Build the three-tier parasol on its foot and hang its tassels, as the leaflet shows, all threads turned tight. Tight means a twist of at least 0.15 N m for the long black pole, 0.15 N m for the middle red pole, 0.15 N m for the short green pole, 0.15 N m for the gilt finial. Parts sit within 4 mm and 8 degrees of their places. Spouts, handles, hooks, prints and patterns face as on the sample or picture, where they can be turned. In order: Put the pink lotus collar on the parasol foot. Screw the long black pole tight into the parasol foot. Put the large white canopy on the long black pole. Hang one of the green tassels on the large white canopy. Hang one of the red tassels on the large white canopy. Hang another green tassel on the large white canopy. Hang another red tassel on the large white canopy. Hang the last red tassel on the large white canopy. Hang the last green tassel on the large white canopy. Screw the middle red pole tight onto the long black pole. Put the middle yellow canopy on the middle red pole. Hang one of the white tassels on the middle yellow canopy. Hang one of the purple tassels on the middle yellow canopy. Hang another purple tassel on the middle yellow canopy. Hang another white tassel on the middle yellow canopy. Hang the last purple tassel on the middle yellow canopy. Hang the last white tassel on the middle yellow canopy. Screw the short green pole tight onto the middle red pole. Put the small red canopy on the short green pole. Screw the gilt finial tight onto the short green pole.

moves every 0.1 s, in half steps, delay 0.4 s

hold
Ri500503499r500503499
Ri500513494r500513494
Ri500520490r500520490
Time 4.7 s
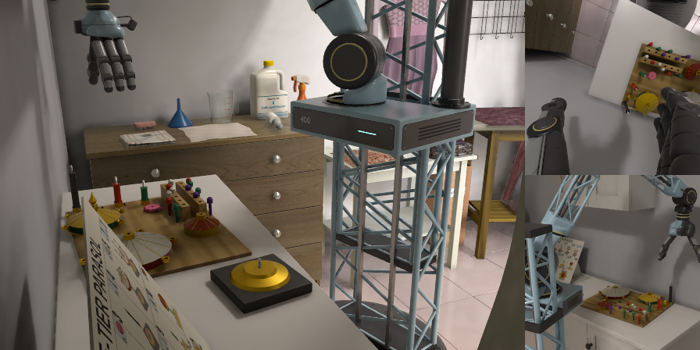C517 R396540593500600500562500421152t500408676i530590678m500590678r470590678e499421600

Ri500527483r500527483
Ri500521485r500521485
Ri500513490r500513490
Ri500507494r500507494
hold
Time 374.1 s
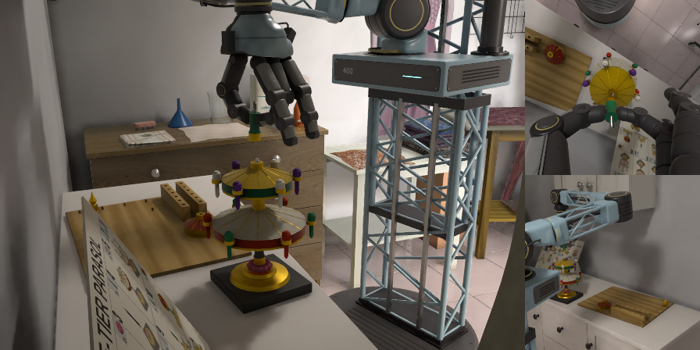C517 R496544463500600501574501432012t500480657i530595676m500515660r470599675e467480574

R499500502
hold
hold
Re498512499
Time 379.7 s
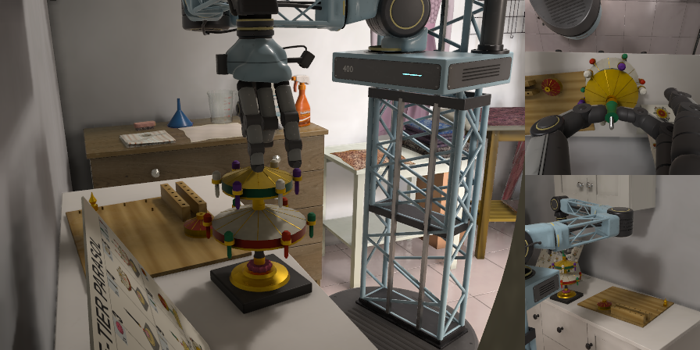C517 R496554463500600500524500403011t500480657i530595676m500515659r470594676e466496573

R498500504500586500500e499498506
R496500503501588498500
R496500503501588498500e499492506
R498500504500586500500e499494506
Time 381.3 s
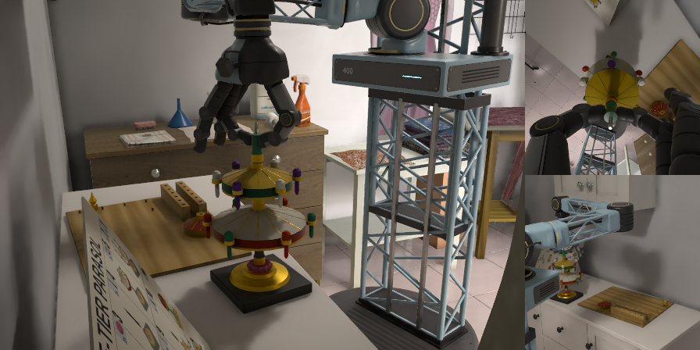C517 R495554463500600500417500556011t500479658i530595676m500514659r470594676e466491575

hold
Rm500492496
hold
hold
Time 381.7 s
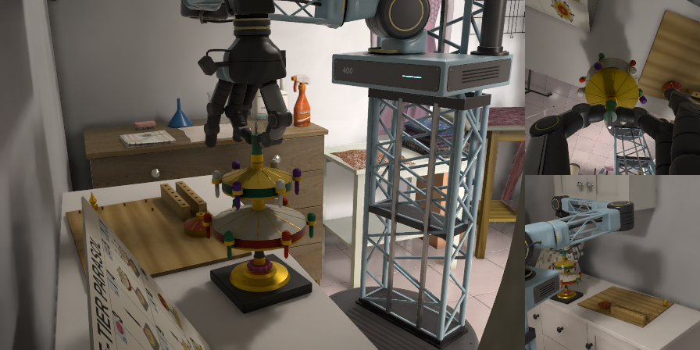C517 R495553463500600500439501579012t500478658i530595676m500513659r470594676e466490576

R501500503t500503498m500496498
R501504503500496500500t500500499m500499500
R501504503499468502500t500499500m500501500e499506502
R502502501499436502500e498512504
R500500500500418500500t500499500m500501500
R498500499500414500500t500499500i500502499m500502500r500502499e499510502
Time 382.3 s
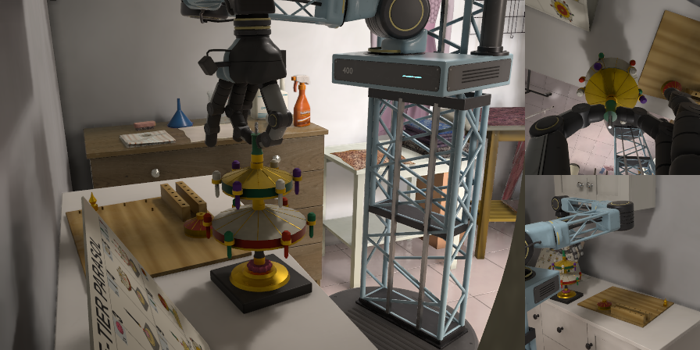C517 R495553463500600500439500579012t500478658i530595676m500514659r470594676e466489575

R499500497500414500500t500495500i500504498m500506500r500504498e499514497
R501500498500416500500t500494500i500515492m500507500r500516491
R501498498500416500500t500497500i500520488r500520489e500508496
R500500500500416500500t500501500i500519488m500503501r500516490
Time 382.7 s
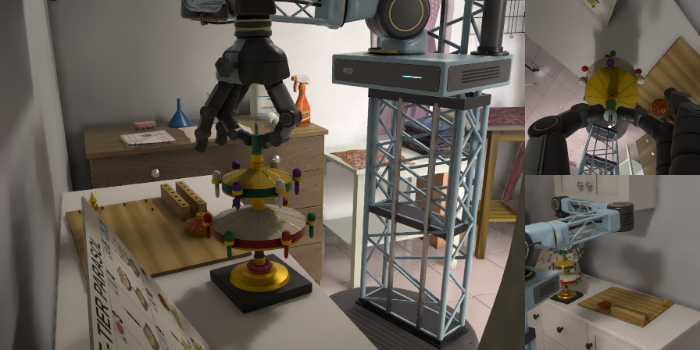C517 R495554464500600500411500545015t500477659i530595676m500515659r470594676e466491575

R500500500500416500500i500515490r500512492e499510502
R499498497500416500500i500509493r500510492e500510496
R501500498500416500500t500501500i500505496r500508494
R501500498500416500500i500503497e500506500
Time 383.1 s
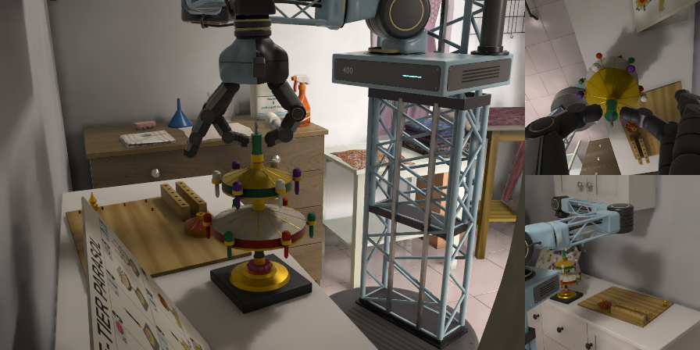C517 R495554463500600500402500480026t500473658i530614665m500522660r470614666e466493575

R502502501499416502500e499512502
R503500499500416500500
R501498498500416500500e500508496
R503500499500416500500
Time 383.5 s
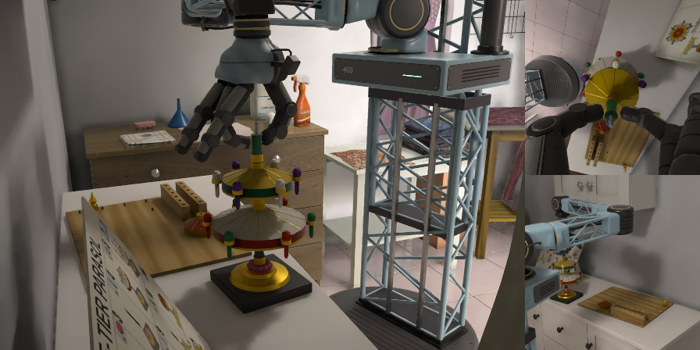C517 R495554463500600500425501434025t500474658i530624658m500523660r470624658e466494574

R502502501500416500500e499512502
R502498501500416500500
R502500501500416500500e500506500
R500498500499416502500e500504500
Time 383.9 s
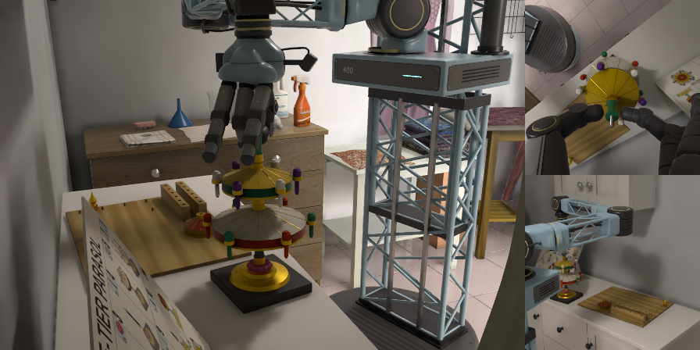C517 R495554463500600500476500403025t500474658i530624657m500523660r470625657e466495574

R502500501500416500500e499512502
R502498501500416500500
R502500501500416500500e500502500
R502500501499416502500e500506500
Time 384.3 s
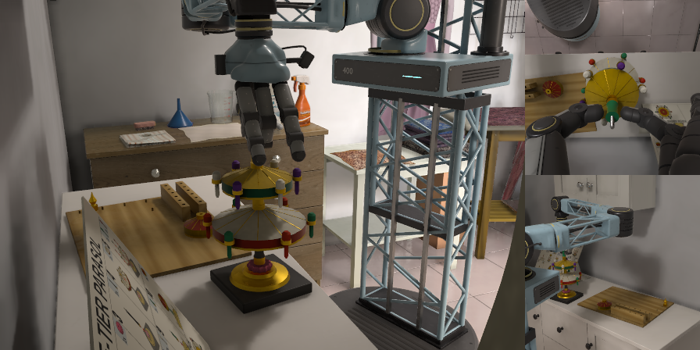C517 R496554463500600500534500406025t500474658i530624657m500523660r470624657e466496574

R500500500500416500500e499512502
R500500500500416500500
R499500502500416500500e500502500
R501500503499416502500e500506500
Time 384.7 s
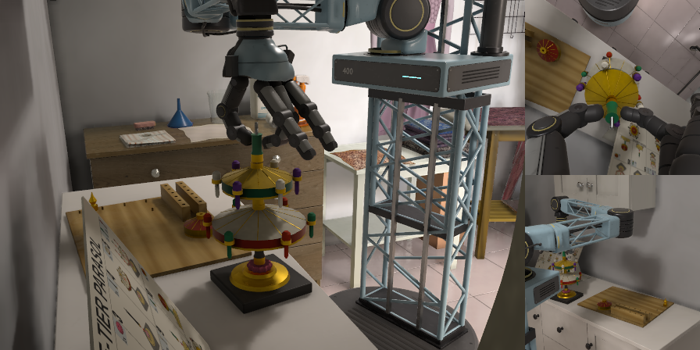C517 R496554463500600500581500442025t500474658i530624657m500523660r470624657e466497574

R501500503499416502500e499512502
R499500502500416500500
R499500502500416500500e500500500
R499500502500416500500e500502500
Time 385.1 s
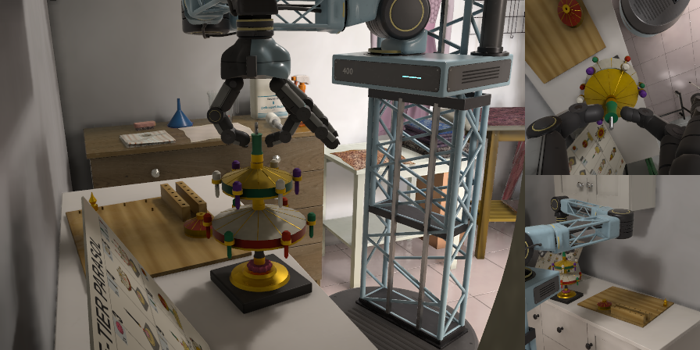C517 R496554463500600500600500498025t500474658i530624657m500523660r470624657e466498574

R500500500499416502500e500506500
R499500502499416502500e500504500
R499498502500416500500e500502500
R499498502500416500500e500502500
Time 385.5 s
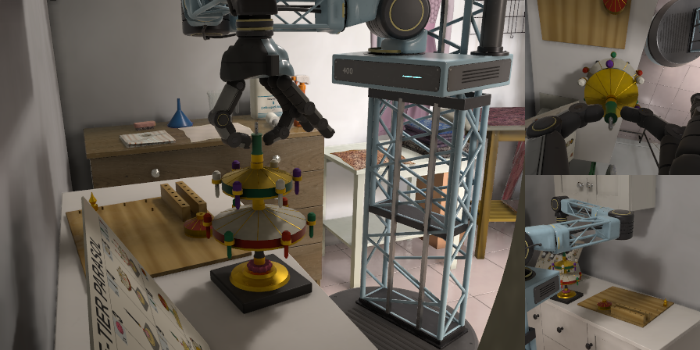C517 R496554464500600500584500554025t500474658i530624657m500523660r470624657e465499574

R500500500500416500500e500504500
R500500500499422502500e500504500
R500500500500450500500
R500500500500480500500
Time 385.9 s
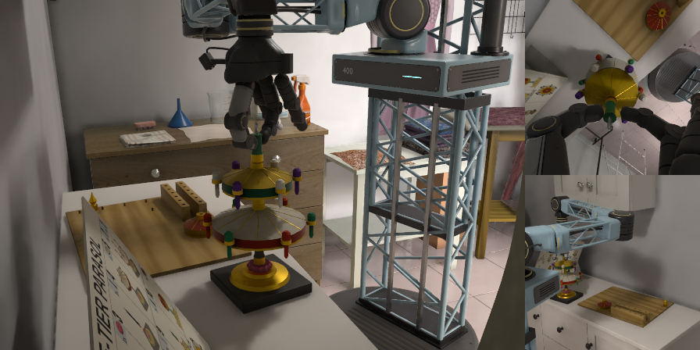C517 R495554464500600500539500592025t500474658i530624657m500523660r470624657e465500574

hold
hold
hold
R496500498500502500500t500504500m500496500
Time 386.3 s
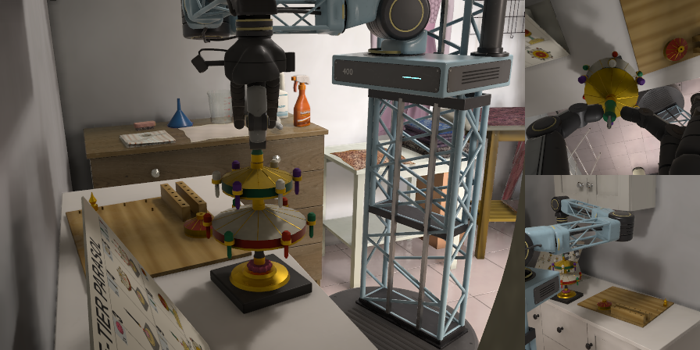C517 R495554464500600500495500600025t500474658i530624657m500523660r470624657e465501574

R495500497t500505500m500495500
R496500495500504500500t500505500m500495500
Rt500504500m500495500
R500498500500504500500t500498500m500495500
R499498502500508500500t500499499m500499499
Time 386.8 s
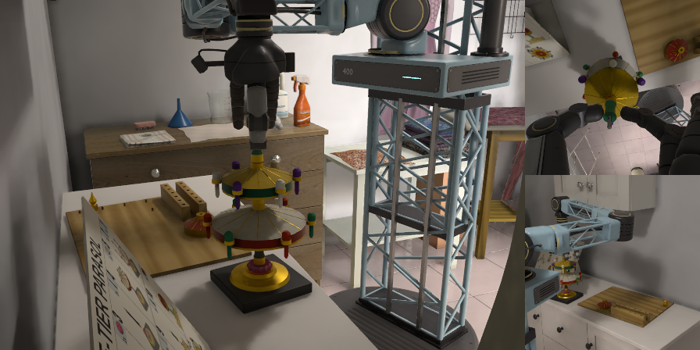C517 R495554463500600500495500600022t500476658i530624657m500521660r470624657e465501574

R500500500500532500500t500501498i500498502m500497498r500499501
R503500499500558500500t500504498i500495504m500495497r500496504
R503500499500576500500t500505498i500493506m500493496r500491507
R503500499500582500500i500492506r500491507
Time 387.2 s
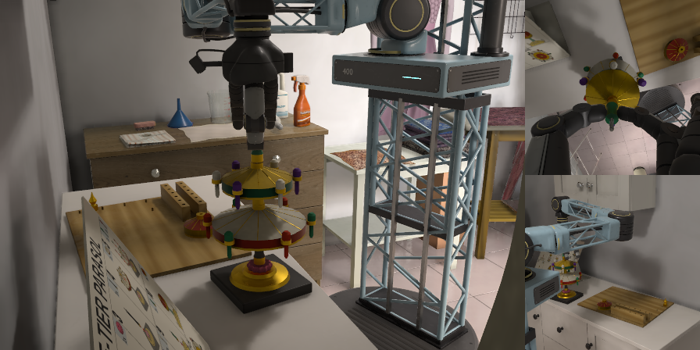C517 R495554463500600500497500600014t500479659i530624657m500516661r470624657e465501574

R501500498500584500500t500504498i500492506m500492496r500492506e500524496
R501500498500584500500i500492506m500492497r500492505
R502502496501584498500i500492505r500492505e501516494
R502498496500584500500t500503499i500492505r500492505e501500494
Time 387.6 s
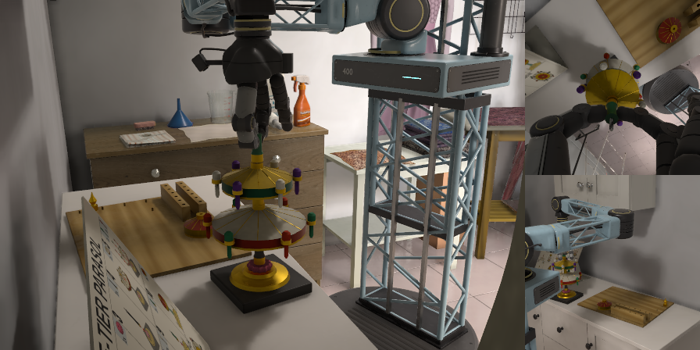C517 R495554463500600500532500595013t500480657i530620660m500516660r470620661e465498574

R500500496500584500500i500492505r500492505
R500500496500584500500i500492505r500492505e502496496
R500502496500584500500i500492504r500492504e502500492
R498500495501584498500i500492504
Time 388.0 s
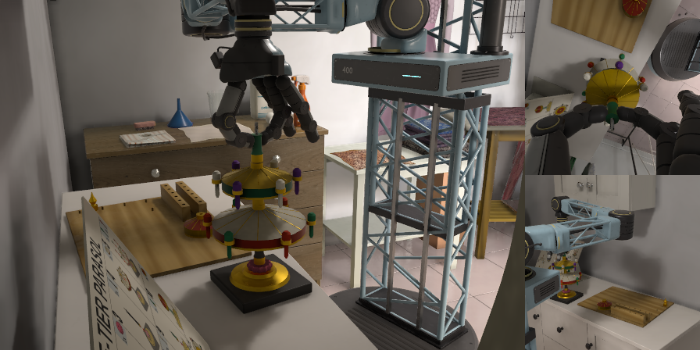C517 R495554463500600500579500561012t500481657i530610668m500516660r470609669e465499574

R498500495501584498500i500494503e502494492
R498502495501586498500r500497501e502500492
R497502494500586500500e501500498
R496500495500584500500e500494496
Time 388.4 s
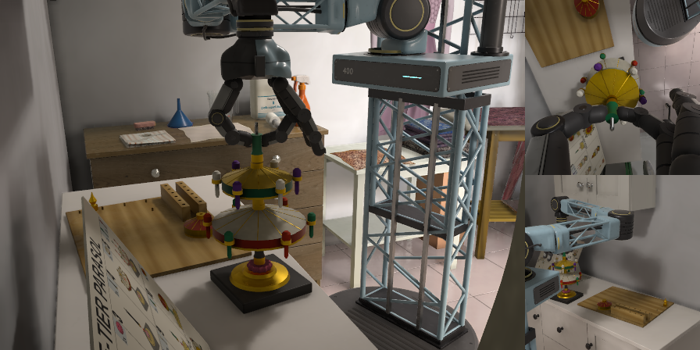C517 R495554463499600500600501506011t500481657i530600673m500516660r470600674e466500574

R496500498501584498500e501494498
R495500497501584498500e500492500
R496502498501584498500e500500500
R498500499500584500500e500494500
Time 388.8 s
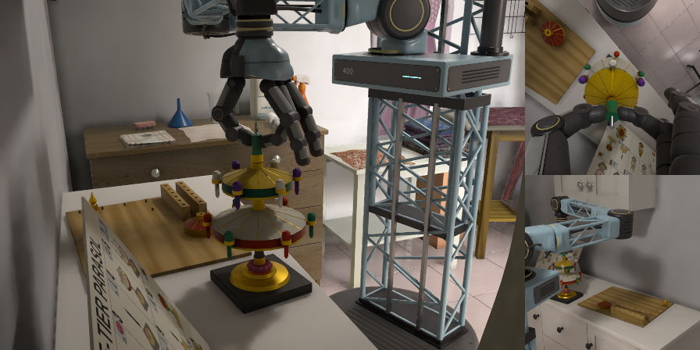C517 R495554463500600500582500442012t500481657i530595676m500516660r470595676e466498573

R498502499500584500500e500498500
R498500499500584500500e500500500
R498502499501584498500
R498502499501584498500e500496500
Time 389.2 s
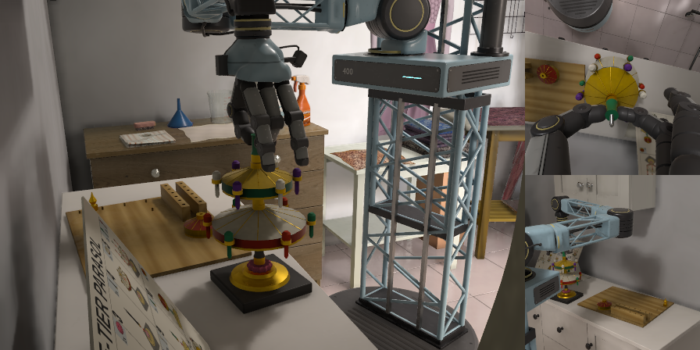C517 R495554462500600500542500409012t500480658i530595676m500515660r470595676e466497573

R498500499500584500500e500498500
R498502499500584500500
R498500499500586500500e501492498
R498500499501586498500
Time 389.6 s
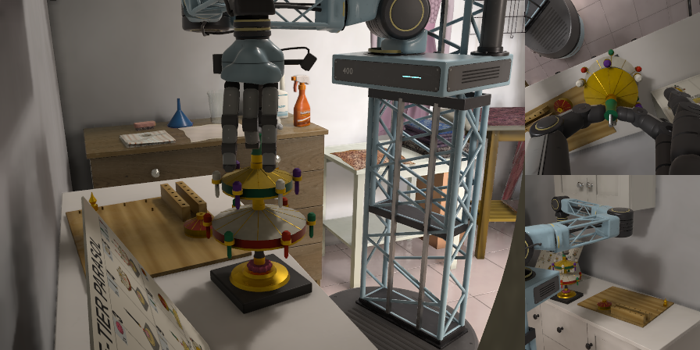C517 R495554462500600500484500401011t500479657i530595676m500514659r470595676e466497574

R498502499501584498500e500498500
R498502499500584500500e500498500
R498502499500584500500
R496502498500584500500e500492504
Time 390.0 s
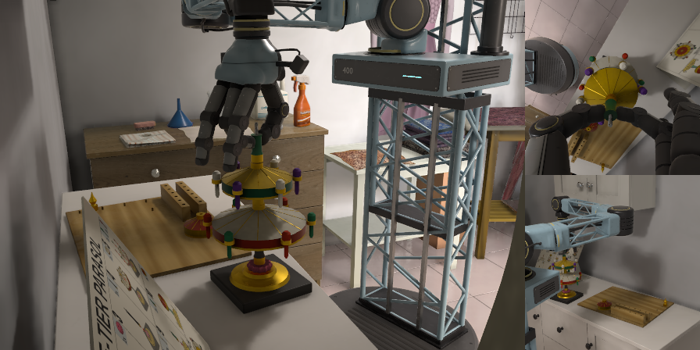C517 R494554463500600500431500428012t500479658i530595676m500514659r470595676e466495574

R496500498501584498500e501494498
R497500496501586498500e500498500
R496500498500586500500e501490498
R498502499500584500500e501494498
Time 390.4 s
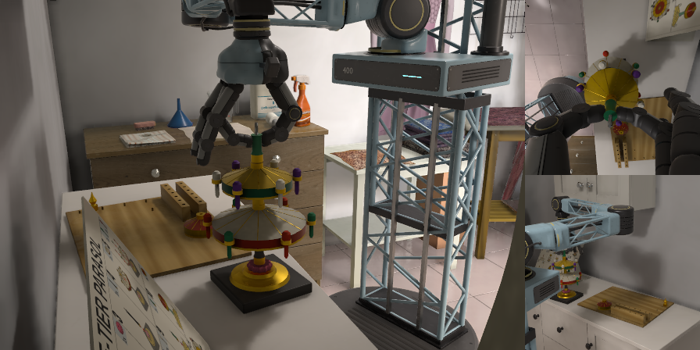C517 R495554463500600500402500479012t500479658i530595676m500513659r470595676e466494575

R496500498500584500500
R496500498501580498500e501494498
R496500498500552500500
hold
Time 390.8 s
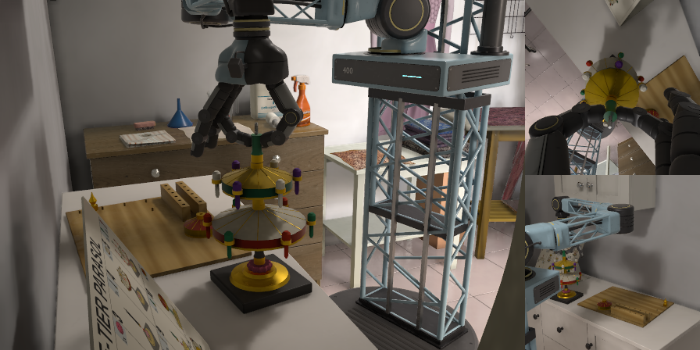C517 R495554463500600500407500538012t500479658i530595676m500514659r470595676e466492575

hold
R497500501501500498500
hold
Rt500506497m500495497
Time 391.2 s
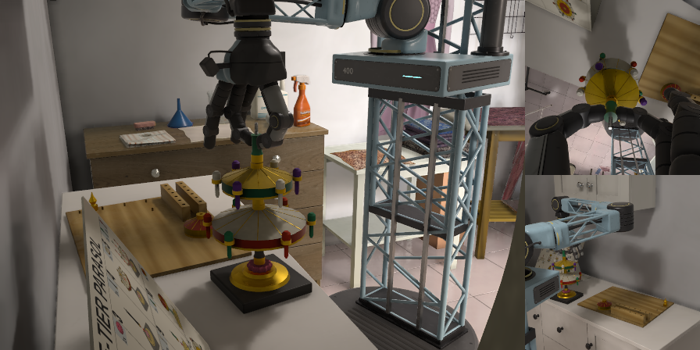C517 R495554463500600500438500578012t500479658i530595676m500514659r470595676e466491575

Rt500503499m500497499
R497502501500500500500t500499500m500499500
R497500501500482500500m500501500
R496500500500450500500t500499500e499506502
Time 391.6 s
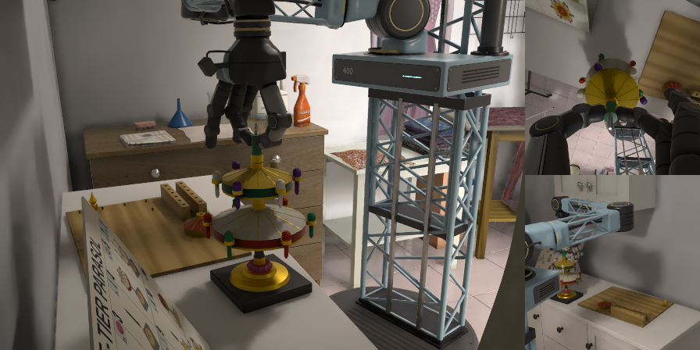C517 R495554463500600500439500579012t500479658i530595676m500514659r470595676e466491575

R498500499500424500500t500499500m500501500e500510496
R498502499500414500500m500501500e499516497
R500500500500414500500t500495500i500502499m500505500r500502499
R500500500500416500500t500495500i500515492m500507500r500515492e499508502
R500498500499416502500i500517491r500517491e500512496
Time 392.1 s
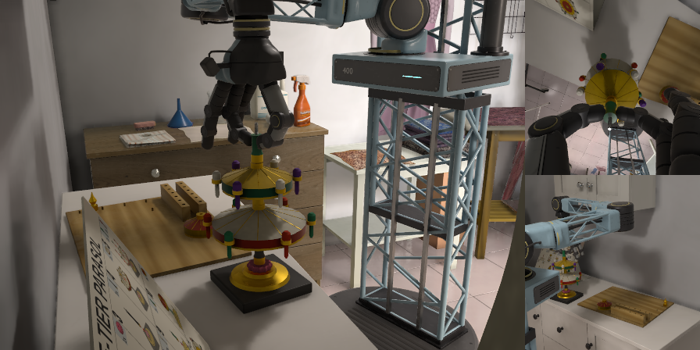C517 R494554463500600500428500570015t500477658i530595676m500515660r470595676e466491575

R501500498500416500500t500499499i500519488r500516490
R501500498500416500500t500502499i500515489m500502500r500515489e500508496
R501500498500416500500t500503500i500512491r500513490
R501500498500416500500i500508494e500508500
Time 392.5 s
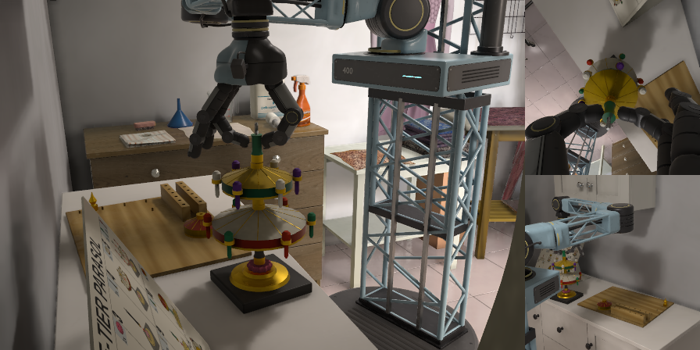C517 R494554463500600500401500517023t500473658i530599674m500519660r470599674e466492575

R500500500500416500500r500505496e500508500
R503500499500416500500i500501499e500514496
R501498498499416502500
R503502499500416500500i500502498e500504500
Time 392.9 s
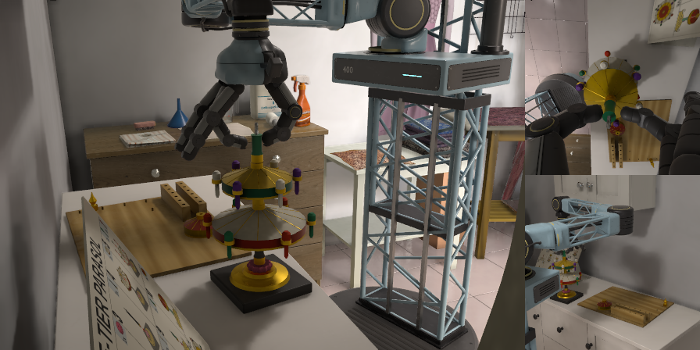C517 R494554462500600500409500459026t500474657i530621661m500523660r470620661e466494574

R500500500500416500500e500508500
R502500501500416500500e500510500
R502498501500416500500e500504500
R502500501500416500500i500503497e500504500
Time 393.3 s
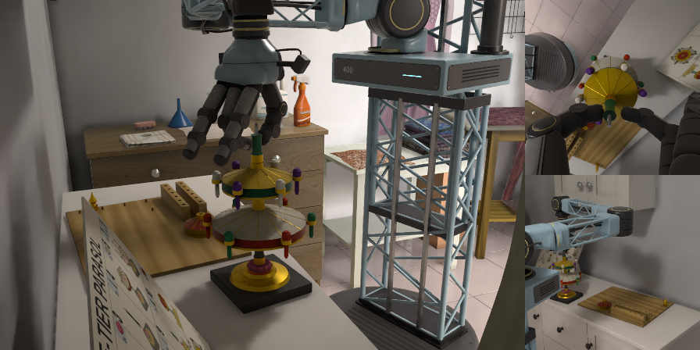C517 R494554462500600500448500415025t500475658i530623659m500523660r470625657e466496573

R501498498500416500500e500508496
R502500501499416502500
R502500501499416502500e500502500
R501502503500416500500e500510500
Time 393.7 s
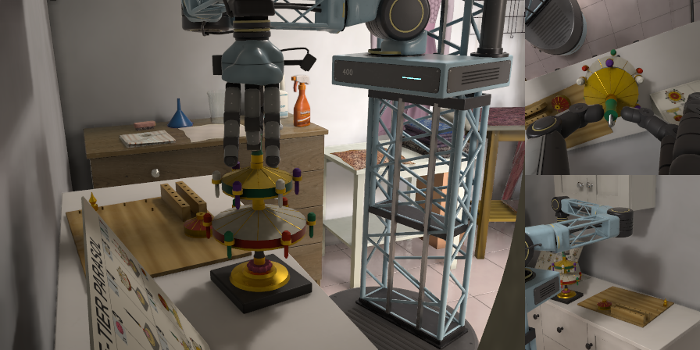C517 R495554462500600500513500401025t500475658i530623659m500523660r470625657e466497573

R500500500500416500500
R500498500500416500500e500500500
R502500501499416502500e500504500
R502500501500416500500e499510502
